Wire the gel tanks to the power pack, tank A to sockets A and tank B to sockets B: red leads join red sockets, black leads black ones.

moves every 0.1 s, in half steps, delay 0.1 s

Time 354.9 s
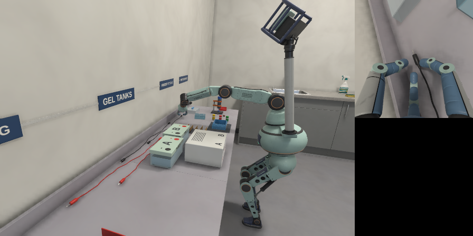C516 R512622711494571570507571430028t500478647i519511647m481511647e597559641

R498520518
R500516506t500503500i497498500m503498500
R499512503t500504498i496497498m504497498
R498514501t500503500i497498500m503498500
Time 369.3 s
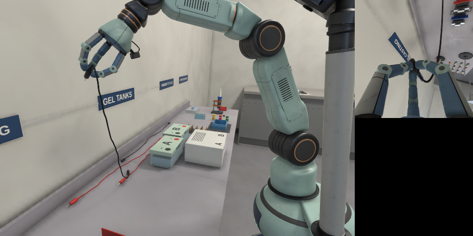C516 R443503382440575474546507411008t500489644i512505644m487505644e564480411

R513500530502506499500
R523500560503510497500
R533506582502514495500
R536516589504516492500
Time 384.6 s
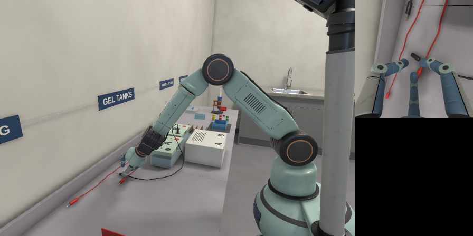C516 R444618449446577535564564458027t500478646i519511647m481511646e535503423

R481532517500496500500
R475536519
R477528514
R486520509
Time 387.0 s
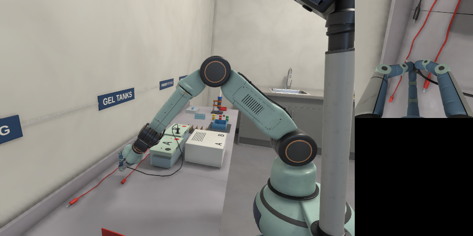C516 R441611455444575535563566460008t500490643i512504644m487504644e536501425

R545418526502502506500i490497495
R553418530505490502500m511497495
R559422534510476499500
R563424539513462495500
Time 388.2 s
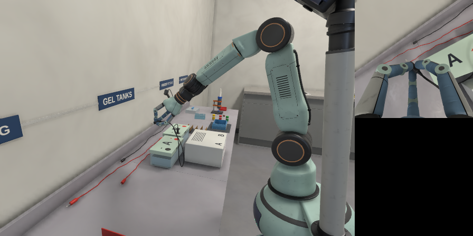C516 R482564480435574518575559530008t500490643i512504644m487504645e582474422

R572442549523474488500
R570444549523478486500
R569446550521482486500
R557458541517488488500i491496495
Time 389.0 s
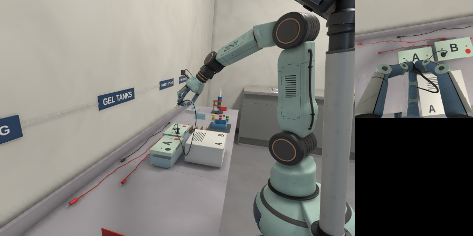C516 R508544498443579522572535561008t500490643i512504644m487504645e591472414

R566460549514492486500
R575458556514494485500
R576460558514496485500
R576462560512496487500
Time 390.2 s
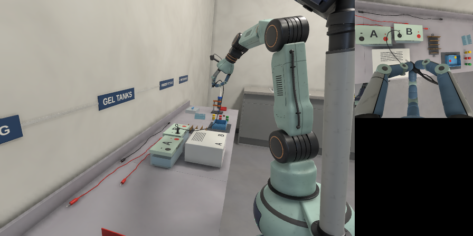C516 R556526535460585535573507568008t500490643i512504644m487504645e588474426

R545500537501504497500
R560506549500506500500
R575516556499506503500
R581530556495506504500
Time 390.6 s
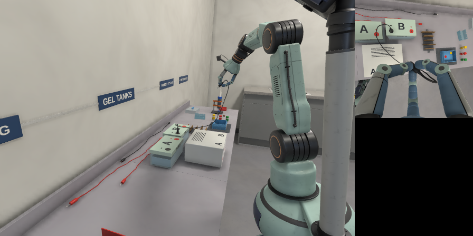C516 R566527544461585536575507566008t500490643i512504644m487504645e589475432

R581542550492508507500
R577560537489508510500
R569572520488508513500
R556582502484510516500
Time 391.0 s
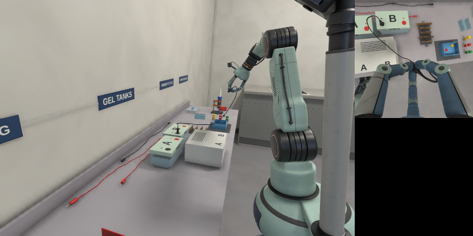C516 R585540553456585531578518560008t500490643i512504644m487504645e596479448

R546586486483512517500
R532576478484512516500
R520560478488510515500
R514552478489508512500
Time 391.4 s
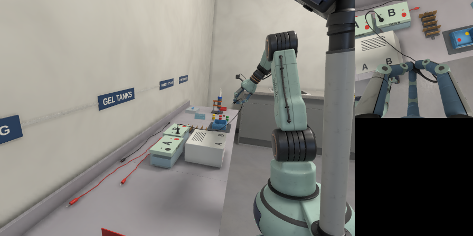C516 R593555550449582526579533552008t500490643i512504644m487504645e600481453

R513554476488510513500
R511570466483514519500
R512584456481520524500
R511592452480524526500
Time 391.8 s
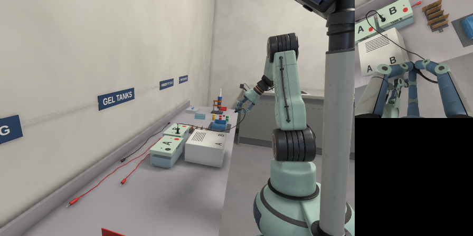C516 R595569544441577522578548540008t500490643i512504644m487504645e603482456

R505590449480528526500
R501590449479530524500
R497590448478532523500i491497496
R492592448478536521500
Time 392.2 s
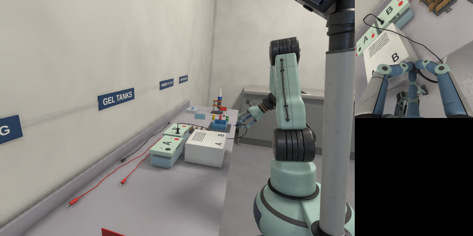C516 R596589533431568525572567514008t500490643i512504644m487504645e608485461

R488590449476536517500
R483592453475534513500i490497495
R478588461476532511500m511497495
R477572472480524505500
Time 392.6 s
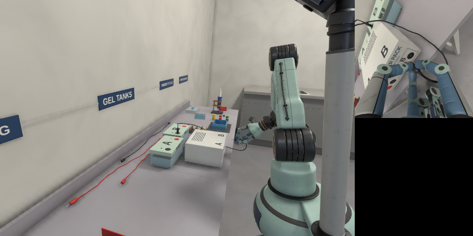C516 R592612521431565532561576479008t500490643i512504644m487504645e612493471

R484548484487516500500
R491522493
hold
R500500500500500500500
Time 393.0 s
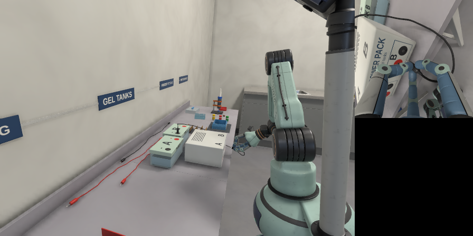C516 R590619519433566534559575470008t500490643i512504644m487504645e611496474

hold
R499500504
R494498519501502504500
R489498529503504508500
R485500522
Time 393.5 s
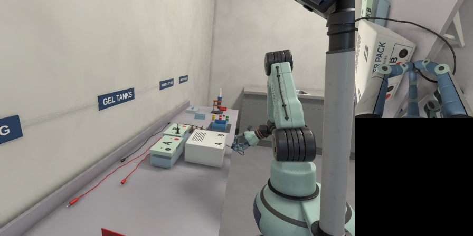C516 R589618522432564535557577470008t500490643i512504644m487504645e610497476

R482504510501502502500
R484506503
R487506500
R490502501
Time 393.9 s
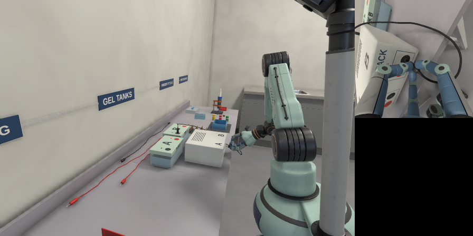C516 R586619524432563536556577470008t500490643i512504644m487504645e609498477

R491500503
Rm511497494
R496500501i491496495
hold
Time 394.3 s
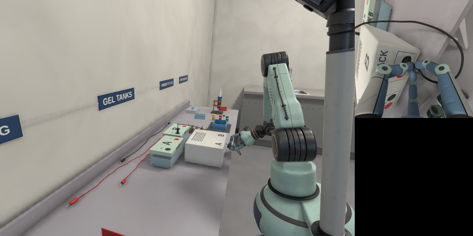C516 R585619524432563536556577470008t500490643i512505644m487505645e608498477

hold
R491500503
R485500505
R487502505i490496495m510496495
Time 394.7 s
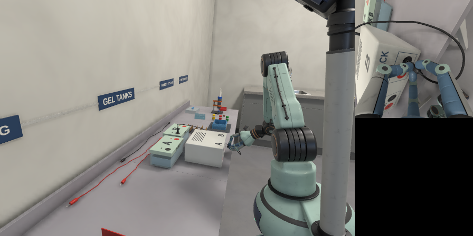C516 R583619525432563536556577470007t500491642i512503644m488506644e607498477

Ri492498497m507496497
Rt500501500i497500499m502498499
R494502502t500499500i501501500m499500500
Rt500497500i502502500m497501500
hold
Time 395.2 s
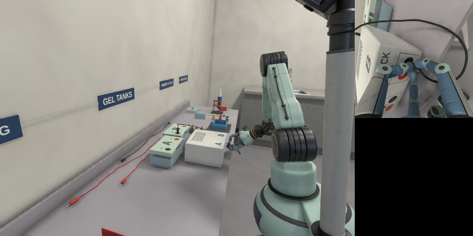C516 R583619525432563536556577470009t500491642i513504645m487506644e606498477

hold
R502502499501498502500
R510502499504496511500t500499501
R518502496505492521500
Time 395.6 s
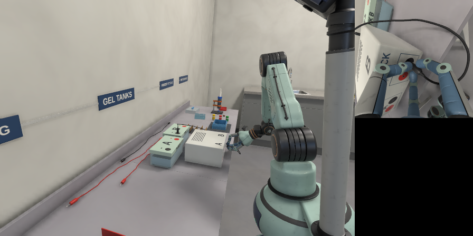C516 R582619525431563536556578470013t500488642i515505644m485507644e606498478

R522504496507490527500
R521504495510490528500i501501500
R520504495509490526500t500497501i501502501m499501501
R520504495509490526500t500496502i502503501m499502501
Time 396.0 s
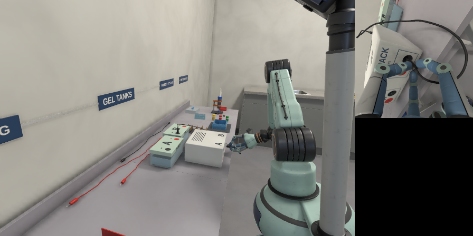C516 R586620524419547534542588478014t500487643i515505644m485507644e617507484

R520504495509490526500t500494503i502503502m498502502
R520504495507490527500t500495502i502503501m498502501
R512502498504494518500m498502501
R504500499t500498501i501502501
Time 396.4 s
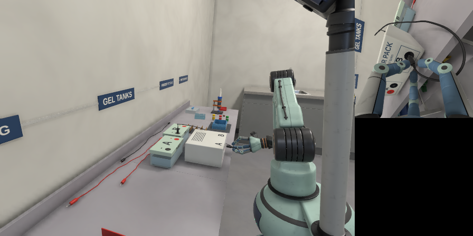C516 R590620523409528529526596487021t500482646i517508646m484509646e627518490

Rt500498501
hold
Rt500504500i496498500m503498500
R500502500
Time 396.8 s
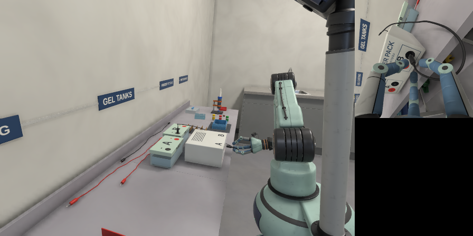C516 R591620522408526529523597488025t500479647i518510647m483510646e628520490

R499502498t500505500i495497500
Rt500505500i495497499m503498500
Rt500505500m503498500
Ri497498500m503498501
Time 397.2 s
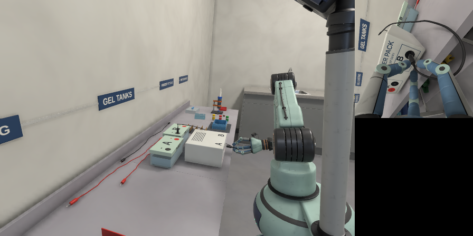C516 R591620522408526529523597488014t500486647i512507647m486508646e628520491

Rt500501500i499500500m501500500
Rt500505497i492496496m507496496
R494500502t500502500i497499500m504498500
R462500511t500507497i491495495m509494495
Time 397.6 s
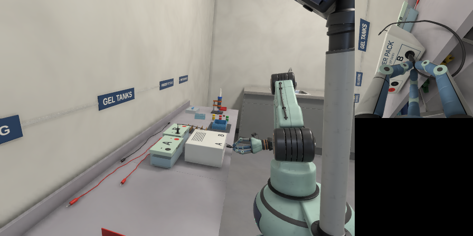C516 R590620522408526529523597488003t500491645i508504645m491505645e628520491

R437500520t500510495i487493492m513492492
R469502509t500504497i493496495m508496495
R510504492t500493501i503501500m497501500
R525502487t500487502i510505502m490505502
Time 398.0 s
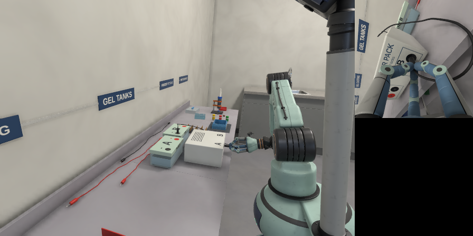C516 R585620524408526529523597488001t500492644i508504644m492505644e623520492

R526500491t500487502i511507502m489507502
R517500494i509506502m491505502
Rt500497501i504503501m496502501
Ri501501500
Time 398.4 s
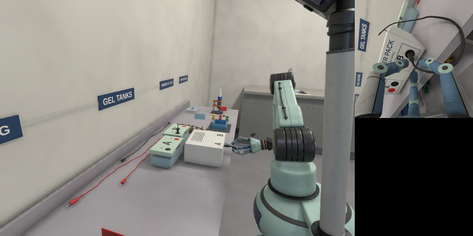C516 R589620522408526529523597488026t500478647i518510647m482510646e627520491

Rt500501500
R502498499t500499500i501501500m498501500
R508492499
R514482497
R525468493i501500500
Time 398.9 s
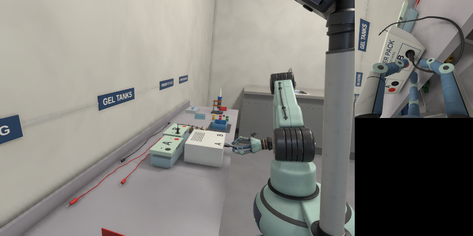C516 R590620522408526529523596488028t500478647i519511647m481511646e627519490

R532454489499500498500i500499500m501500500
R521432488495502485500t500501500
R503412490491504467500
R476394487491504457500
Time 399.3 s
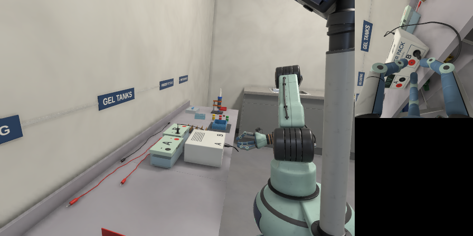C516 R596607520411534529531594485028t500478647i519511647m481511646e624500477

R454390482493502451500
R426400475499498454500
R405422470501492460500
R389446469501486466500
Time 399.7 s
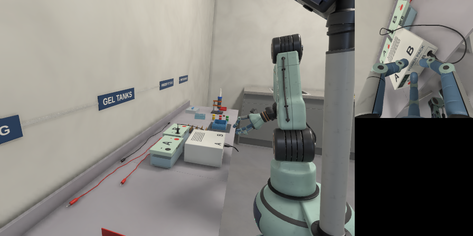C516 R586587517426560529557580481028t500478647i519511647m481511646e604481453

R382466467501482474500
R377482465500480481500
R377494465498478484500
R377502463498476488500
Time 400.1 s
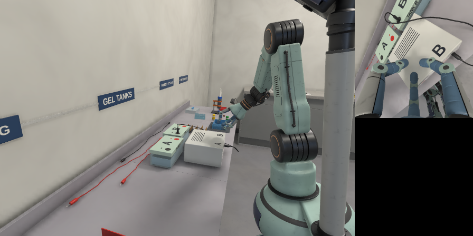C516 R561579509437575521575565489028t500478647i519511647m481511646e590474431

R376506461497476491500
R378512460497474492500
R377516459498470494500
R381518457496470495500
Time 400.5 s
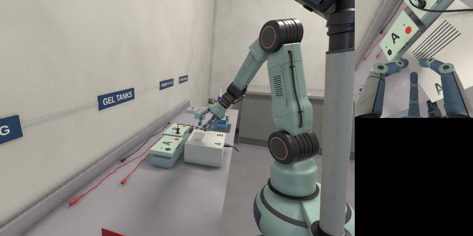C516 R530581499442581508582558505028t500478647i519511647m481511646e584475429

R385518458495470498500
R384520454496468499500
R383522452496466499500
R384524448494464500500
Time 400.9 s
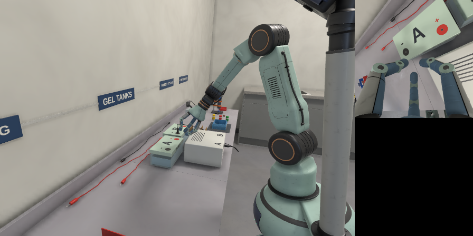C516 R505585489445583493580555522028t500478647i519511647m481511646e575479436

R383526446494460500500
R384528443494458502500
R386532441494456502500
R391536439492454503500
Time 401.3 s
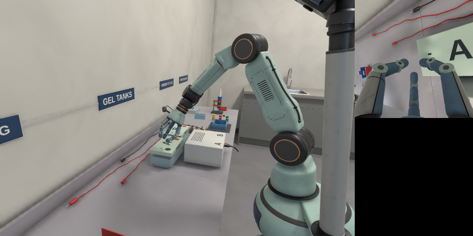C516 R483589477449583477573556540028t500478647i519511647m481511646e564485441

R393540438493452505500
R397550437493450505500
R401560437493446505500
R413578440491444505500
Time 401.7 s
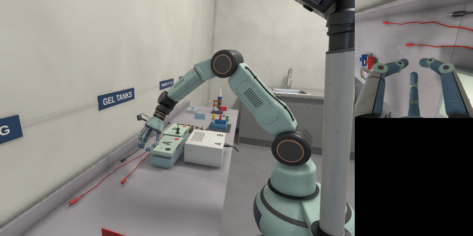C516 R459597462460581457554559561028t500478647i519511647m481511646e546500447

R428590445491446503500
R455580463491458503500
R480560479492472503500
R495532493496486501500
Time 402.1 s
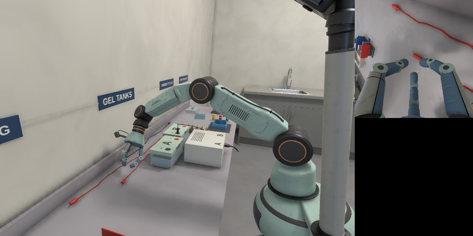C516 R444614450478578441527563573028t500478647i519511647m481511646e528527450

hold
hold
hold
R499516492
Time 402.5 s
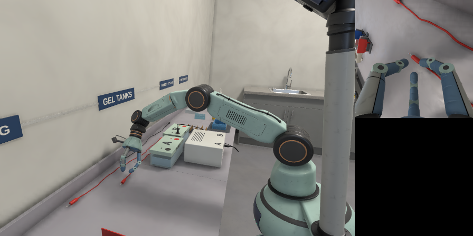C516 R444618449482577438522564573028t500478647i519511647m481511646e526533451

R498532484
R496536478
R494530477
R496522482
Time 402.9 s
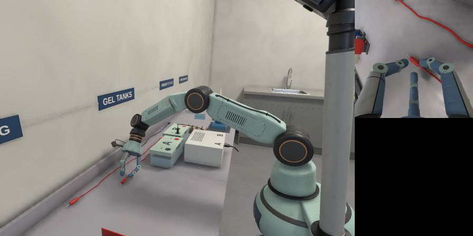C516 R444623446482577438522564573028t500478647i519511647m481511646e524534450

R498514494t500503500i497499500m503498500
R500514500t500504498i495498498m504497498
R501516502t500509496i490495495m510494495
Rt500513494i485493492m515493492
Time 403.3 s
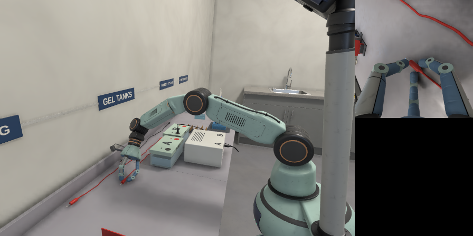C516 R443627444482577438522564573020t500482646i516507645m484508645e523537450

Ri487494494m513494494
Ri489496495
R500504500
R500502500t500505498
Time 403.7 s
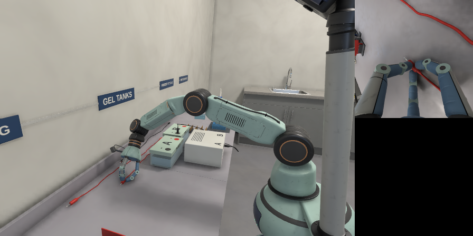C516 R443628444482576438522564573009t500488643i512504643m488505643e523537450

R500492500
R500478500i489497495
R500460500t500503499i488497494m512497494
R500452500
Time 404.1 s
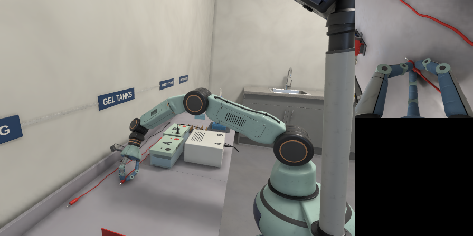C516 R443624444482577438522564573008t500490643i512504643m488504643e524534449

R500468500t500502499
R500490500
hold
Rm513498494
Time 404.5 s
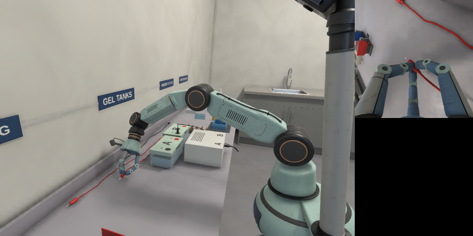C516 R443619444482577438522564573008t500490643i512504643m488504643e525531449

R501494497i488498494m512498494
R498460488t500501500
R494424477i488499495m511498495
R492400460498500501500t500500501m511499495
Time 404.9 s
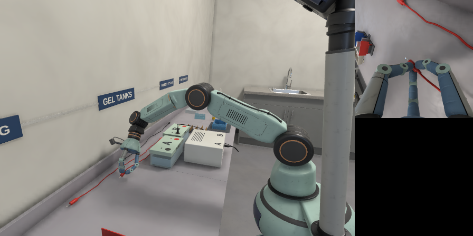C516 R443613442482577438522564573008t500490643i512505643m488505643e526526447

R490396446496500501500i489499495
R490412448496500501500
R490430455496500501500
R492440458496500501500
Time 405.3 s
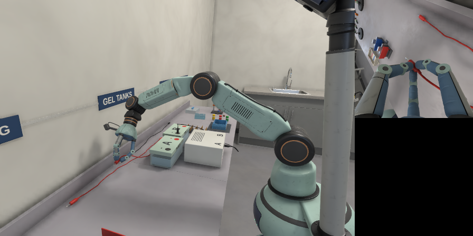C516 R441594433481575437522566572008t500490644i512505644m488505644e529518442

R492438458496500499500m511499495
R491424444494500500500t500499500
R488406430494500502500i488499495
R487400422494498502500
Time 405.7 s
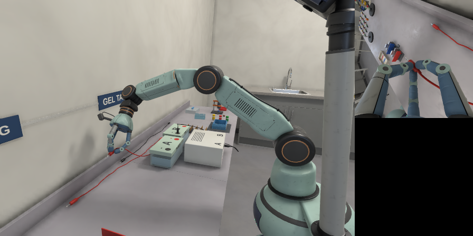C516 R439579423480573435522568570008t500490644i512505644m488505644e531511437

R487398420494498502500
R487402422492500503500i488499494
R490402423492500503500m512499494
R491418433494500502500
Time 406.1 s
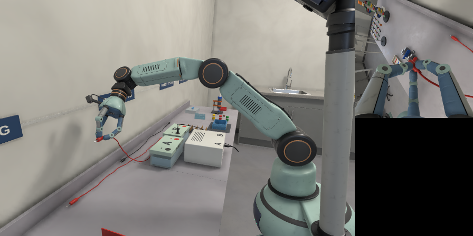C516 R436557405480570432520571567009t500489643i512505644m488505644e534505429

R493434445496500501500t500499500
R495446455496500501500
R494442453494500502500
R496426440
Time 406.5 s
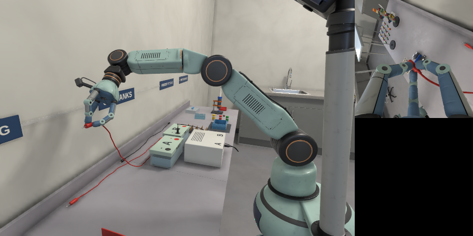C516 R435542393479568430519573565009t500489643i512505644m488506644e534504424

R497410425494502502500t500499501
R499402420494508502500
R506398420492512503500
R514396425492514503500
